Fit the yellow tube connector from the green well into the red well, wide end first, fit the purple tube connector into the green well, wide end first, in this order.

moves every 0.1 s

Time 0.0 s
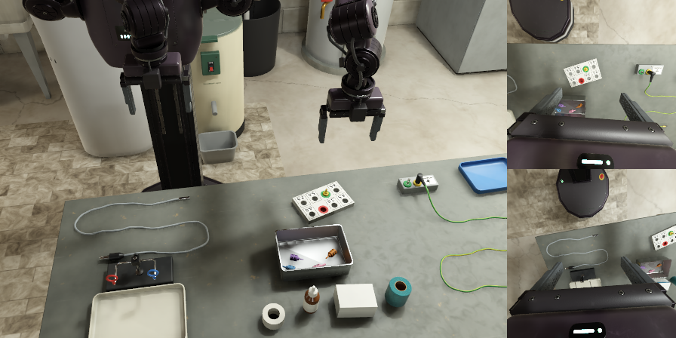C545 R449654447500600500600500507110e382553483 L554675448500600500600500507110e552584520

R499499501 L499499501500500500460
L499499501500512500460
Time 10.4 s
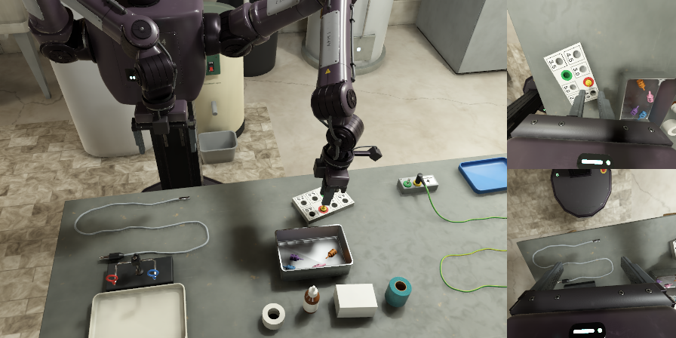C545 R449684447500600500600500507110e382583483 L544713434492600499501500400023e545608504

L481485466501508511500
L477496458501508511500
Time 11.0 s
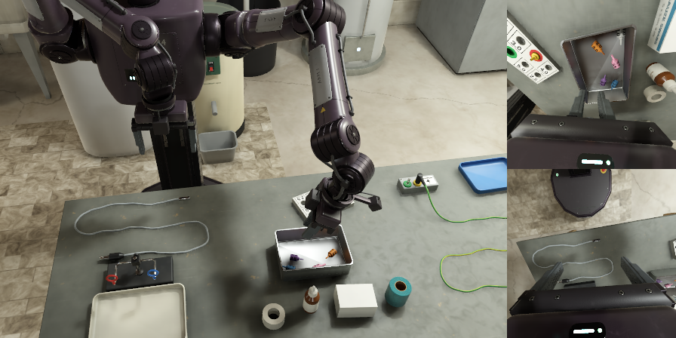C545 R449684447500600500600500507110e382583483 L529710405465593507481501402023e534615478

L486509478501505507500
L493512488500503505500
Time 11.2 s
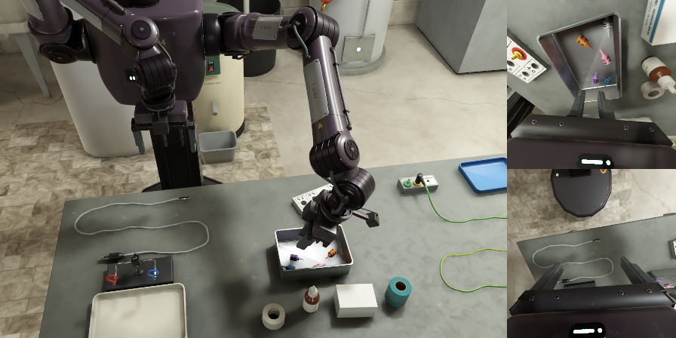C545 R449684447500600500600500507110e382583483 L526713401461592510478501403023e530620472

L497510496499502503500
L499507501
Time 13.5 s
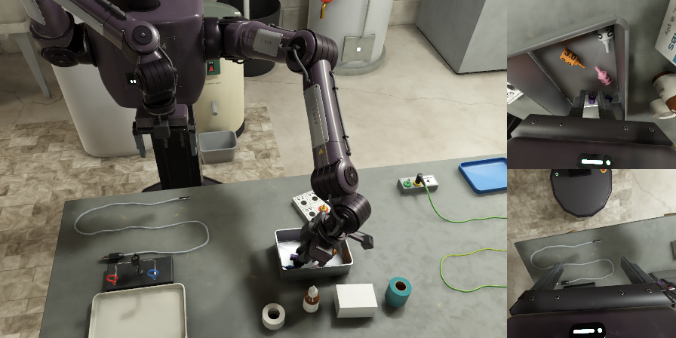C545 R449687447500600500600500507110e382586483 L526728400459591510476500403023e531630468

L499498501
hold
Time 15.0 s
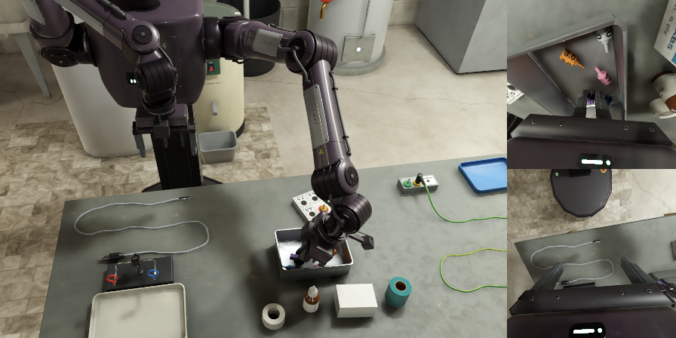C545 R449687447500600500600500507110e382586483 L526728400459591511475500403014e530631468

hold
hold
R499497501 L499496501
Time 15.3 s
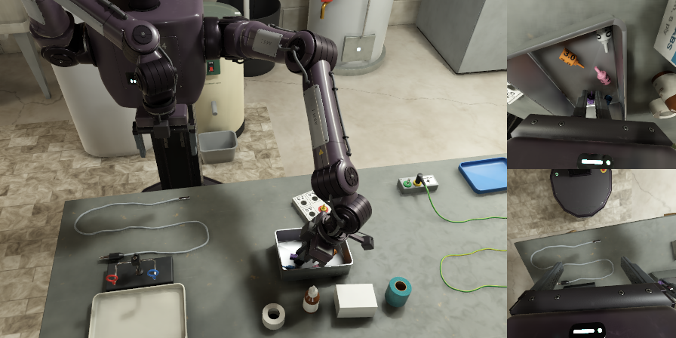C545 R449687447500600500600500507110e382586483 L526728400459591511475500403014e530631468

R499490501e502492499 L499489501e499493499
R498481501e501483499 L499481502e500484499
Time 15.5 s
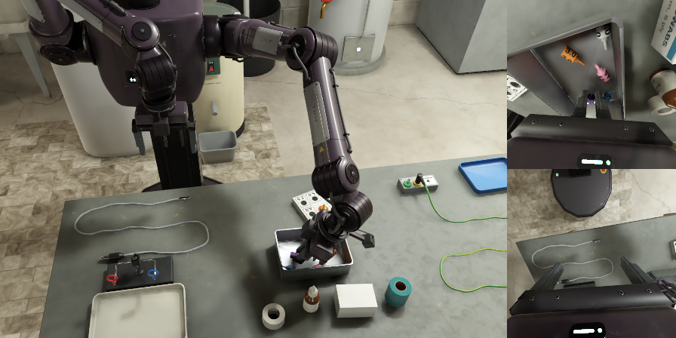C545 R449683447500600500600500507110e382584484 L526725400459591511475500403014e530629468

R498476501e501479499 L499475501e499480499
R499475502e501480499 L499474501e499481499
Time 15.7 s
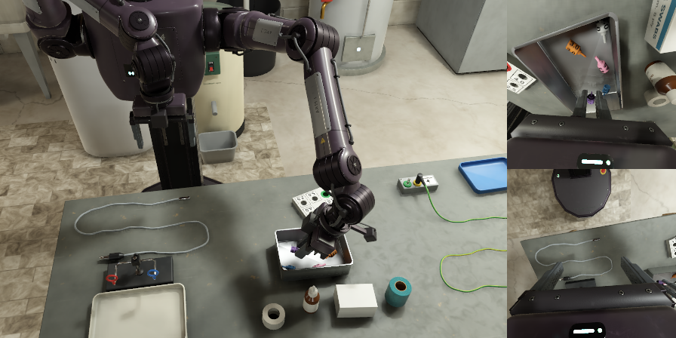C545 R449678447500600500600500507110e382579484 L526719400459591510475500403015e530623468

R499478501e502481499 L499477501e499483498
R499483501e503482497 L499482501e499485498
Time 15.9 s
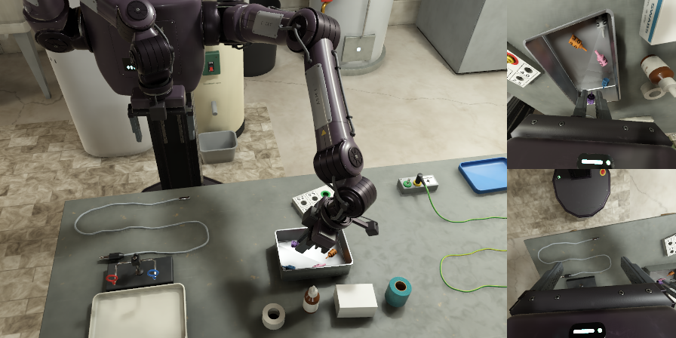C545 R449673447500600500600500507110e382574484 L526714400459591510475500403014e530619469

R499490501e504486495 L499489501e500490497
hold
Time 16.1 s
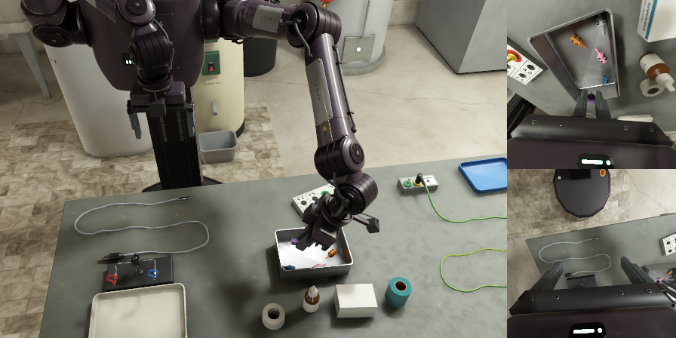C545 R449672447500600500600500507110e382571484 L526713400459591510475500403014e530615468

hold
R499499501
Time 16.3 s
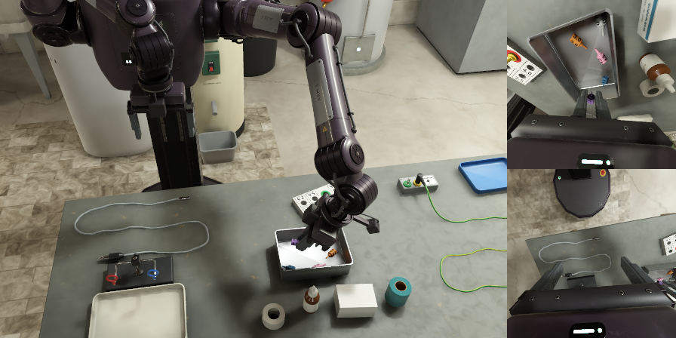C545 R449672447500600500600500507110e382571483 L526713400459591510475500403014e530616468

hold
hold
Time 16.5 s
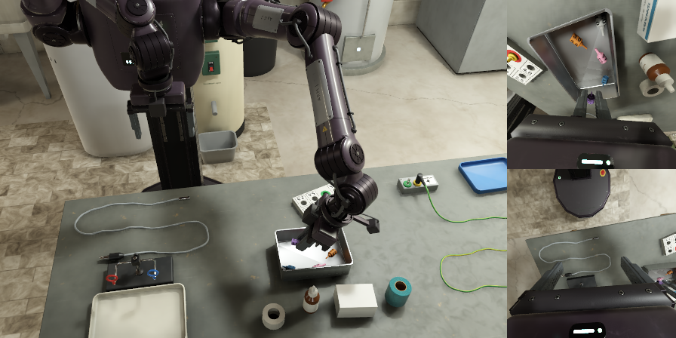C545 R449672447500600500600500507110e382571483 L526713400459591511475500403014e530615468

L501493506498504495500e499497500
L503488511496508490500e499488504
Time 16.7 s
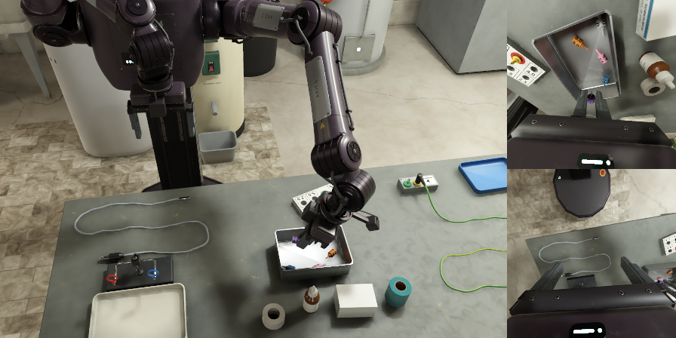C545 R449672447500600500600500507110e382571483 L527711401464593510471499404014e530614469

L504490515496510487500e499483507
L506495517496511486500e499483508
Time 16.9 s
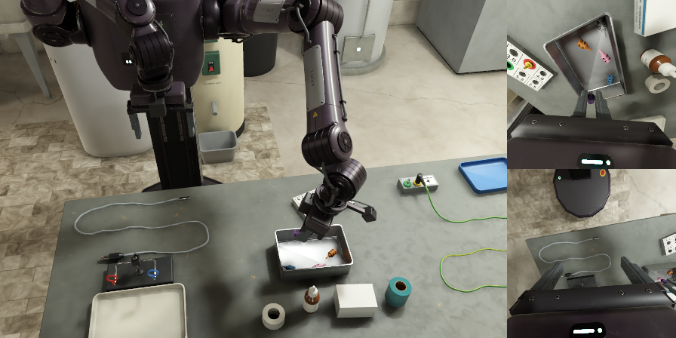C545 R449672447500600500600500507110e382571483 L528710405475596509463499407014e531610471

L507498517495511487500
L507500517494511487500
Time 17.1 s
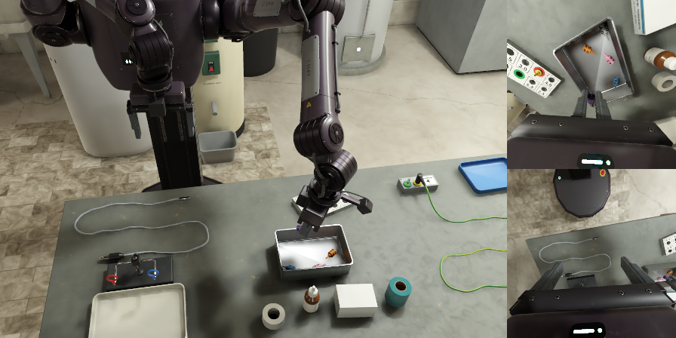C545 R449672447500600500600500507110e382571483 L530710408485599507455500411014e532606474

L506499517493512487500e510491516
L506499518493512488500e516497518
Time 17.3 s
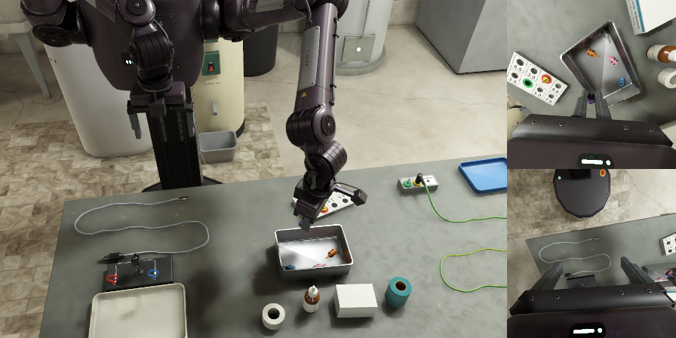C545 R449672447500600500600500507110e382571483 L531710412495600502447499415014e534603478

L506499518492511488500e514496518
L506499517492511488500
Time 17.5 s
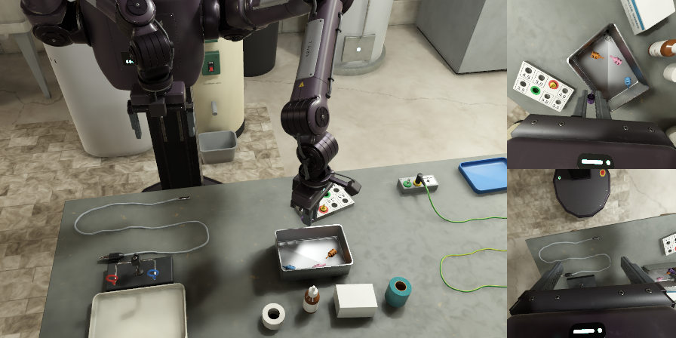C545 R449672447500600500600500507110e382571483 L533710416504600496440499420014e538602483

L506499517492511489500
L506499516491511490500
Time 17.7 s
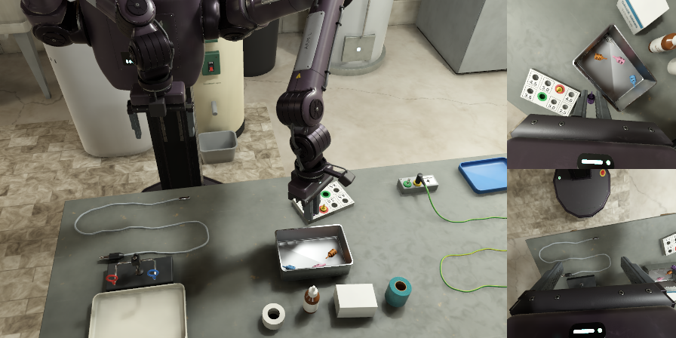C545 R449672447500600500600500507110e382571483 L535710419512599489433500426014e540600488

L507499517490511490500
L507499517490511490500
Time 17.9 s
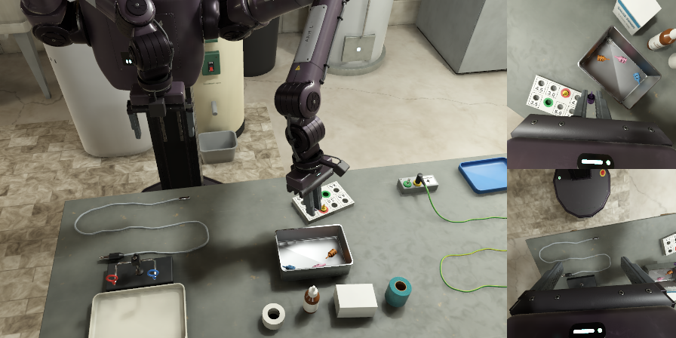C545 R449672447500600500600500507110e382571483 L536710423518596480427499432014e543599493

L506499517489511490500
L506499517489511491500
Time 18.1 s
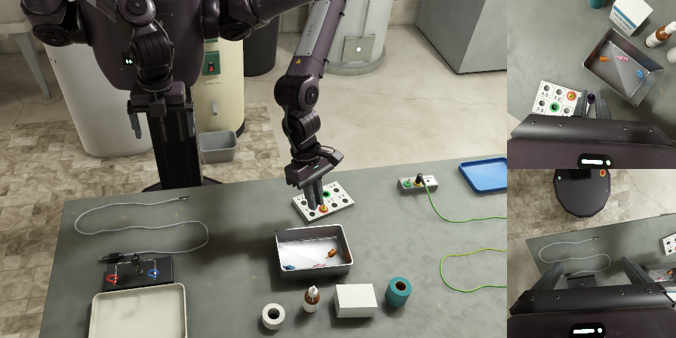C545 R449672447500600500600500507110e382571483 L538710426523592470421500439014e546599500

L507499517489511492500
L507499516488511492500
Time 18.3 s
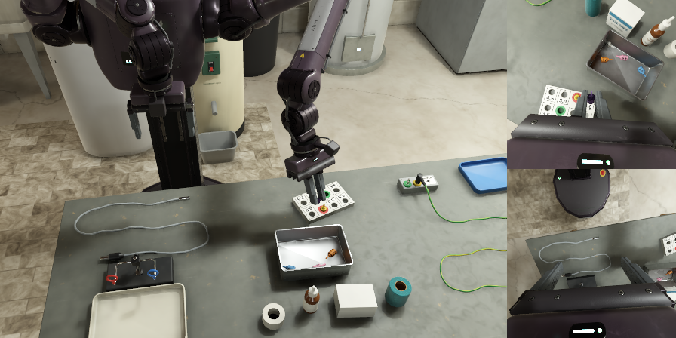C545 R449672447500600500600500507110e382571483 L539710429525589462417500444014e549600507

L506500516488512492500e512507537
L505500517488512493500e504499534
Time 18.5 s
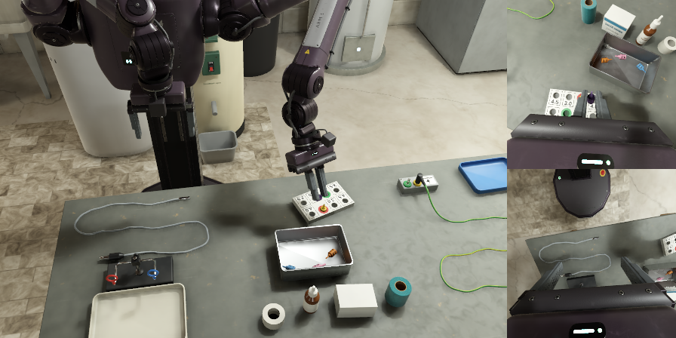C545 R449672447500600500600500507110e382571483 L541710433526582449411500454014e552602516

L505500517487511494500e497490528
L506500517487511495500
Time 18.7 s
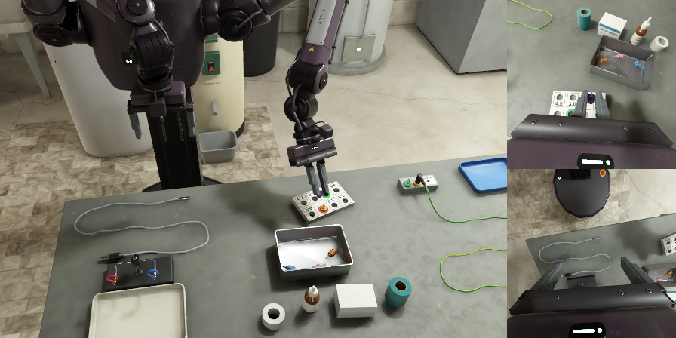C545 R449672447500600500600500507110e382571483 L543710437525575439408499462014e551600522

L507500517487511495500
L507499517486511496500
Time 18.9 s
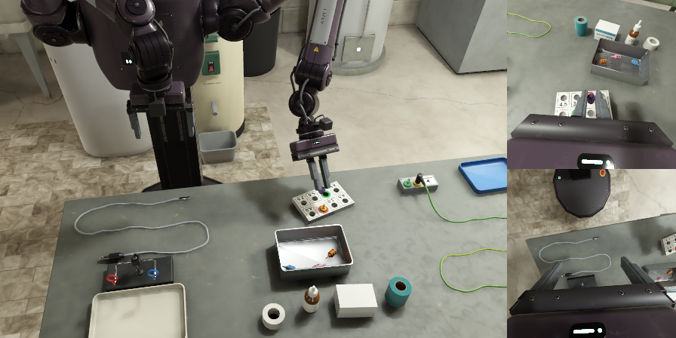C545 R449672447500600500600500507110e382571483 L544710441522568430405499470014e550597525

L507499517485512496500
L507500516485512496500
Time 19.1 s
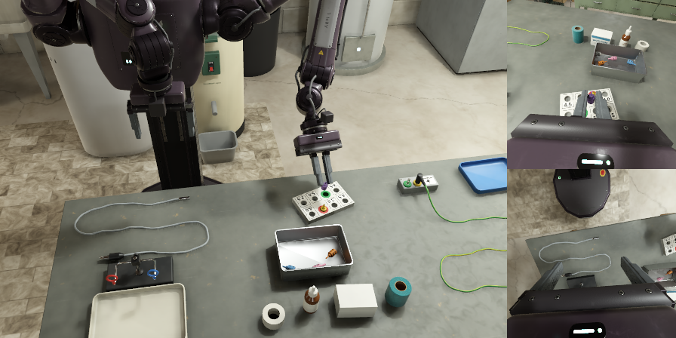C545 R449672447500600500600500507110e382571483 L546710444517560421402499478014e550598526

L507505515486511497500
L505512513486510498500
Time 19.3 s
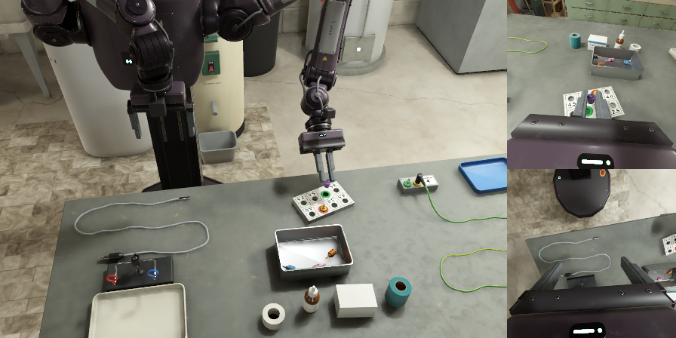C545 R449672447500600500600500507110e382571483 L548711447512551415401500486014e553603526

L502518509490508499500
L499521505494505499500
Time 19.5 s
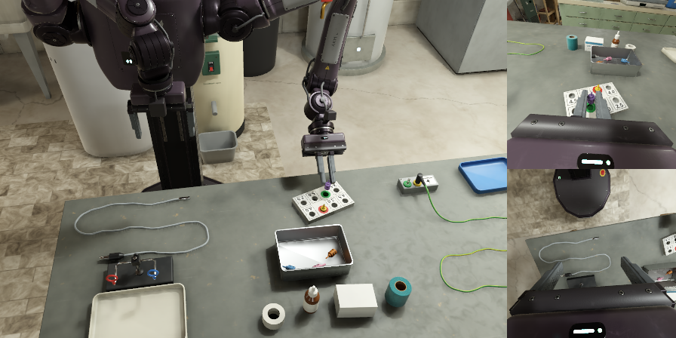C545 R449672447500600500600500507110e382571483 L549716449508545411400500491014e557612527

L498517501496503500500
L498510500
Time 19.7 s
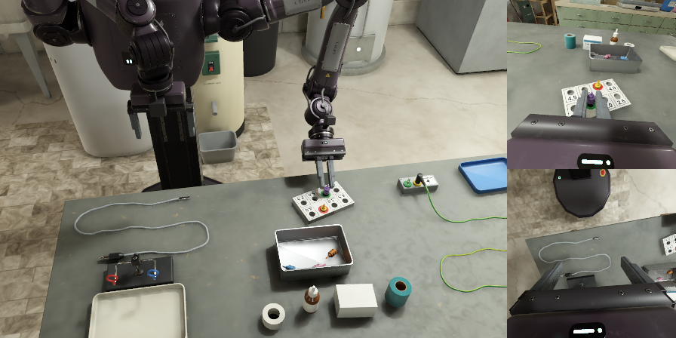C545 R449672447500600500600500507110e382571483 L548719449506543410400499493014e559618527

L498504501
hold
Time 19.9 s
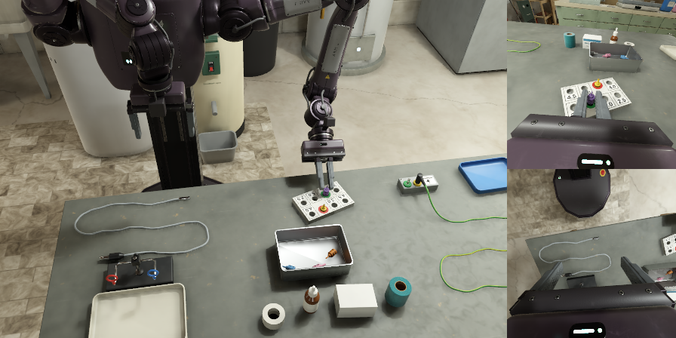C545 R449672447500600500600500507110e382571483 L548720449506543410400499493014e559620527

L499500501
hold
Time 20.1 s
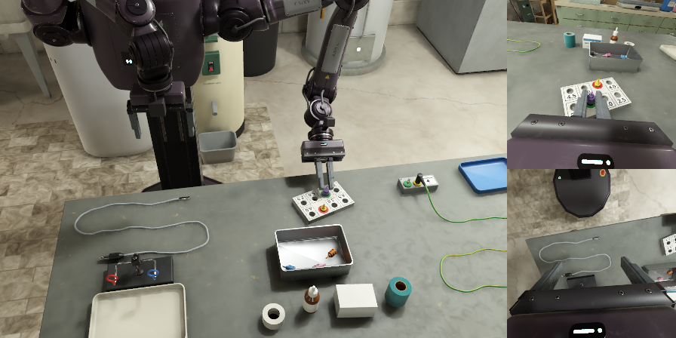C545 R449672447500600500600500507110e382571483 L548720449506543410400499493014e559620527

hold
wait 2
L500500502500500499500
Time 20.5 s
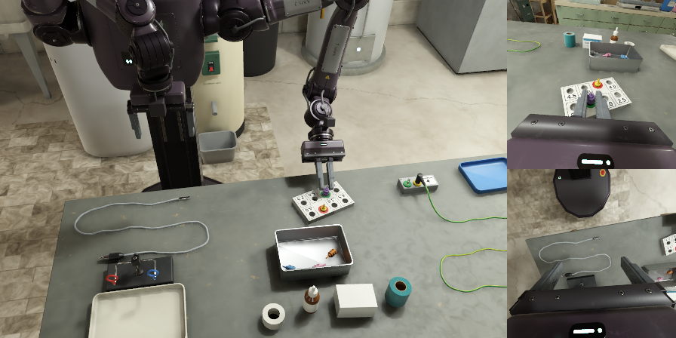C545 R449672447500600500600500507110e382571483 L548720449506543410400499493014e559620527

L500501502
L499502501
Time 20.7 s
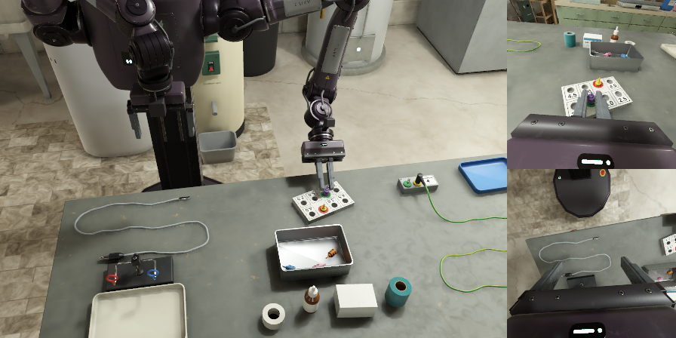C545 R449672447500600500600500507110e382571483 L548721449506543410400500493014e559620527

L499503500
L499504501
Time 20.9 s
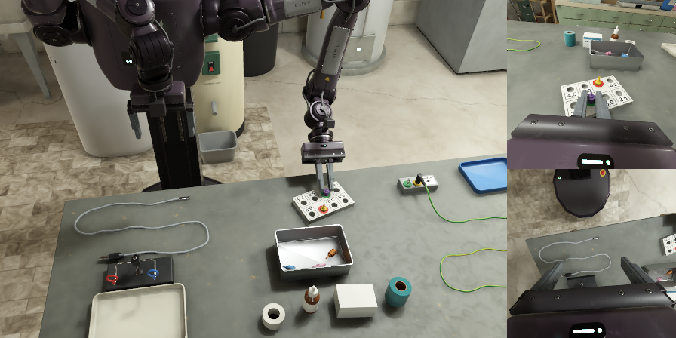C545 R449672447500600500600500507110e382571483 L548722449506543410400500493014e560621527

L499504501
L499504501
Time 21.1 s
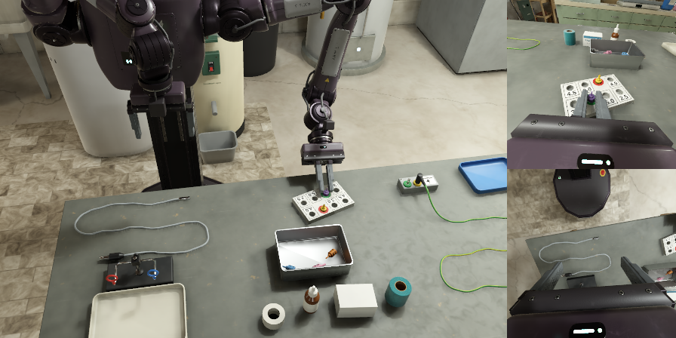C545 R449672447500600500600500507110e382571483 L548723449506543410400500493014e560622527

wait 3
L499499501500500500509
hold
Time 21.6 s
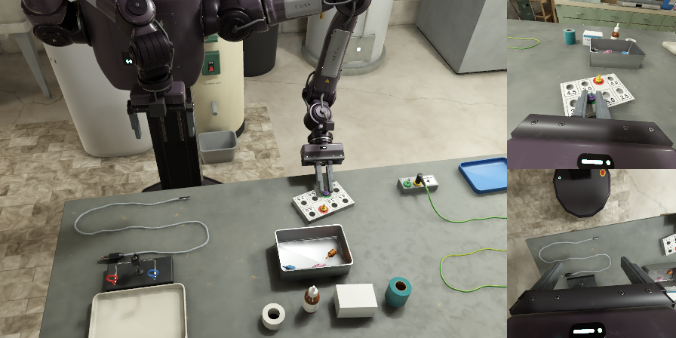C545 R449672447500600500600500507110e382571483 L548724449506543410400500493014e560623527

hold
hold
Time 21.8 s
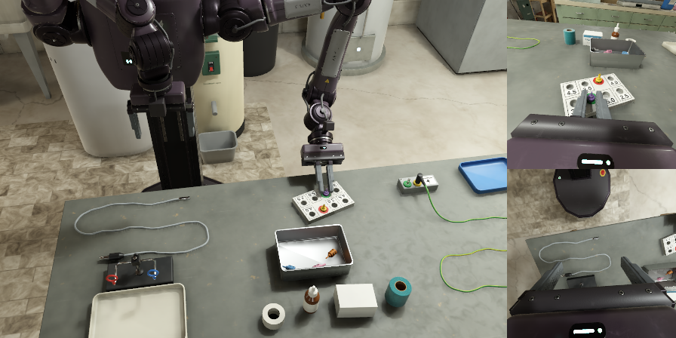C545 R449672447500600500600500507110e382571483 L548724449506543410400500493022e560623527

hold
hold
L499496501
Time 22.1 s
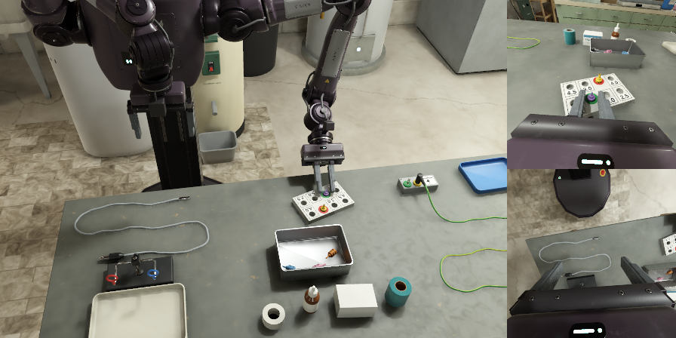C545 R449672447500600500600500507110e382571483 L548724449506543410400500493023e560623527

L499491501
L499483501
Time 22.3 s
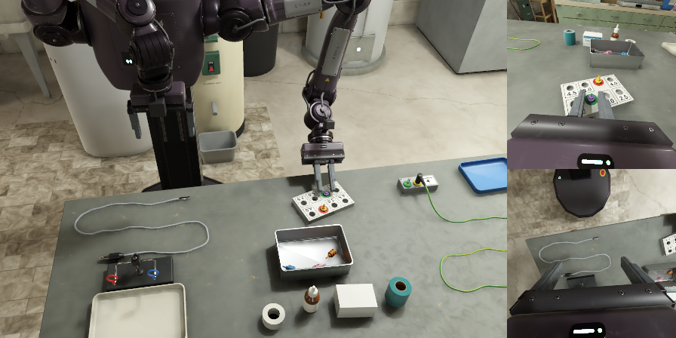C545 R449672447500600500600500507110e382571483 L548723449506543410400500493023e560621527

L499476503
L499471507
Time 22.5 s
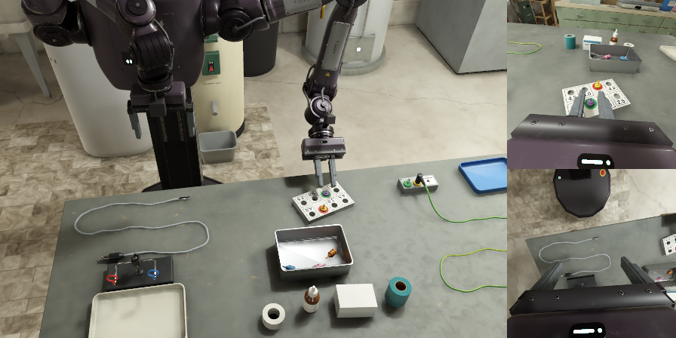C545 R449672447500600500600500507110e382571483 L548717449506543410400500493023e558616527

L498466512
L498465514
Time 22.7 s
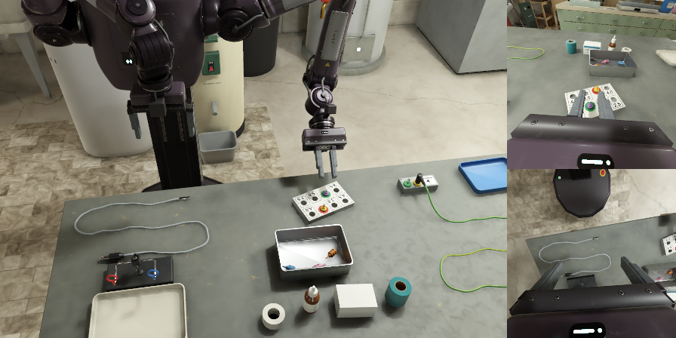C545 R449672447500600500600500507110e382571483 L548710452506543410400500493023e555607526

L498471513
L499481509
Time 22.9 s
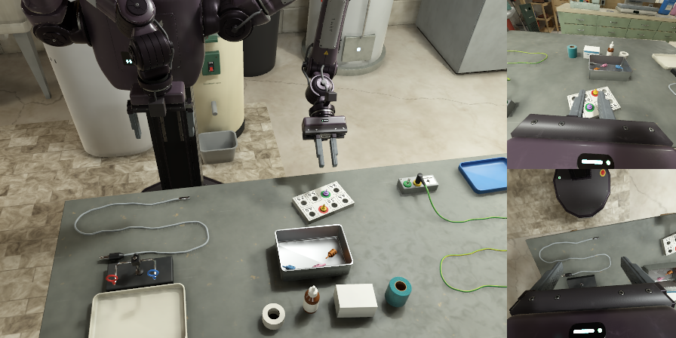C545 R449672447500600500600500507110e382571483 L548703455506543410400500493023e551600526

L499491504
hold
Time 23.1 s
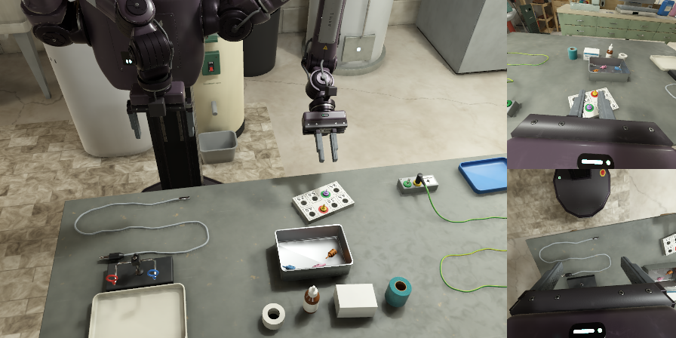C545 R449672447500600500600500507110e382571483 L548701456506543410400500493023e550598525

hold
hold
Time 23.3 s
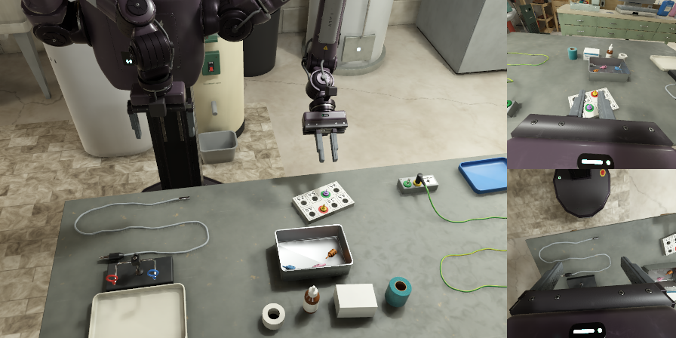C545 R449672447500600500600500507110e382571483 L548701456506543410400500493023e550598526

hold
hold
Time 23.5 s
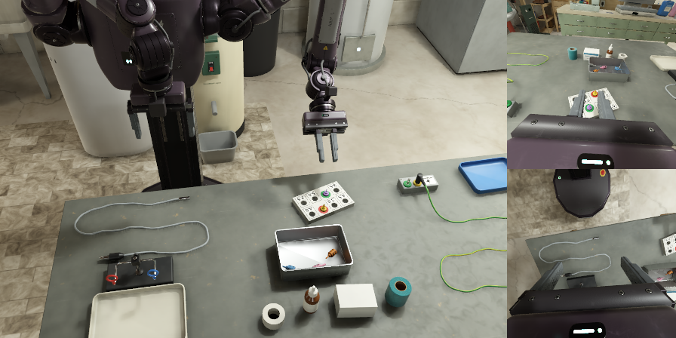C545 R449672447500600500600500507110e382571483 L548701456506543410400500493023e550598526

hold
hold
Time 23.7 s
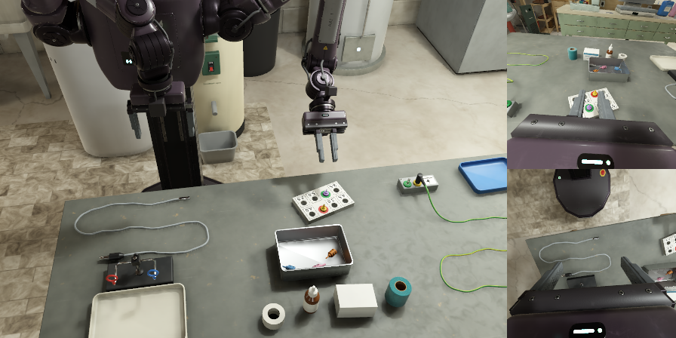C545 R449672447500600500600500507110e382571483 L548701456506543410400500493023e550598526

hold
hold
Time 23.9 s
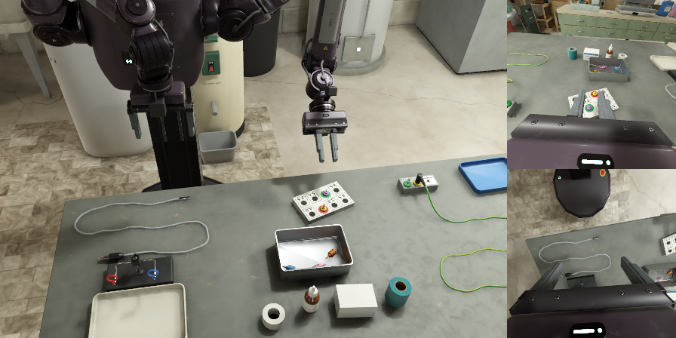C545 R449672447500600500600500507110e382571483 L548701456506543410400500493023e550598526

hold
hold
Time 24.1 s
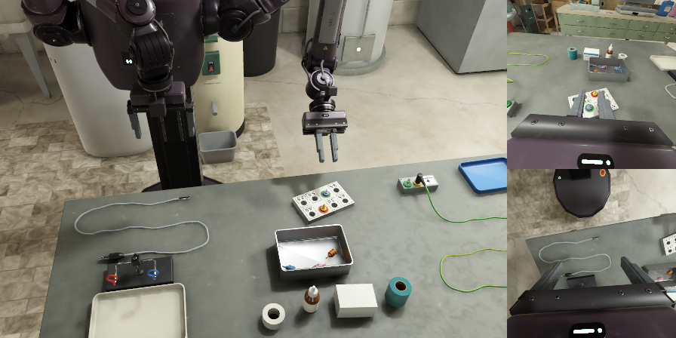C545 R449672447500600500600500507110e382571483 L548701456506543410400500493023e550598526

done
